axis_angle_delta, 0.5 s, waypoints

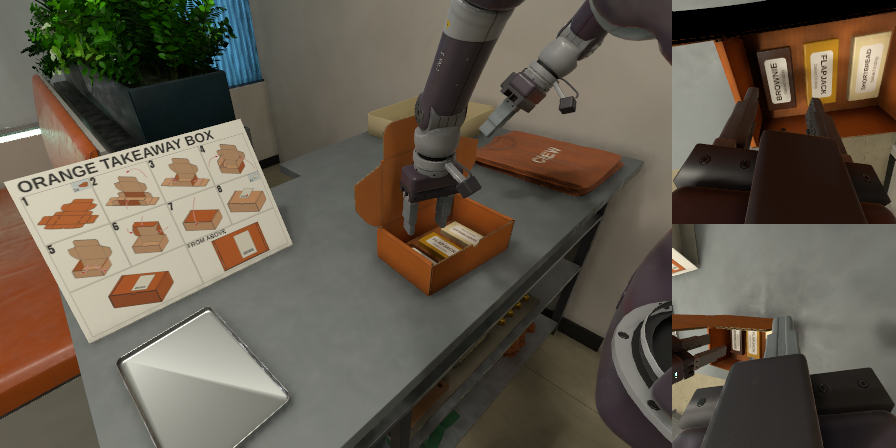R 566 -276 204, 42 44 -79, 20 -90 -39, 0. L 489 -15 103, 8 -4 -100, -32 -95 1, 55. Base. Camera 90 427 498, 71 -43 -56, -55 -83 -7

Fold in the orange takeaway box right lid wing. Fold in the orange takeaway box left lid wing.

right position: 0.0 0.0 0.0
left position: -1.9 1.7 2.3; rotation: -0.26 -0.20 -0.95 21.5
base: 0.0 0.0 0.0
